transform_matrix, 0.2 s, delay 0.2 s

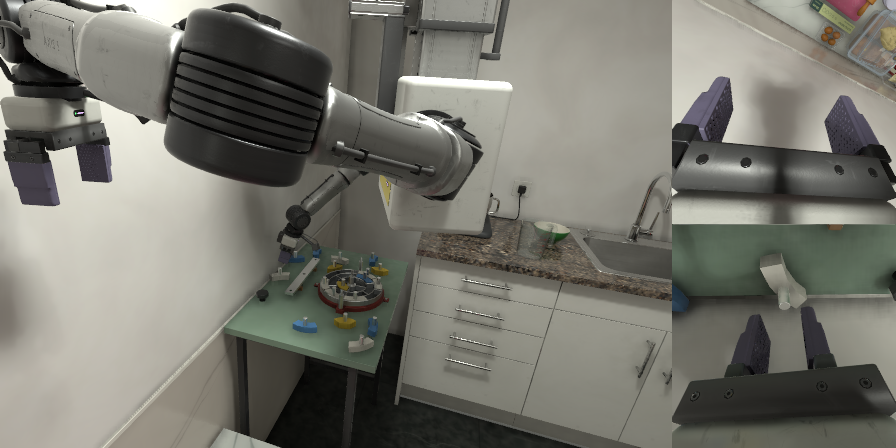R 381 -487 918, 27 -2 -96, 7 100 0, 34. L 525 358 1427, 0 0 -100, 0 100 0, 94. Base. Camera 183 814 1572, 1 -93 -36, -100 -3 6
right matrix: -0.960 0.066 0.273 0.381 0.062 0.998 -0.020 -0.487 -0.274 -0.002 -0.962 0.918; gripper: 0.034
left matrix: -1.000 0.000 0.001 0.525 0.000 1.000 0.000 0.358 -0.001 0.000 -1.000 1.427; gripper: 0.094
base: 0.000 0.000 0.000

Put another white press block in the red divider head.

right matrix: -0.960 0.064 0.274 0.384 0.061 0.998 -0.022 -0.487 -0.275 -0.004 -0.962 0.907
left matrix: -1.000 0.000 0.000 0.525 0.000 1.000 -0.001 0.358 0.000 -0.001 -1.000 1.427
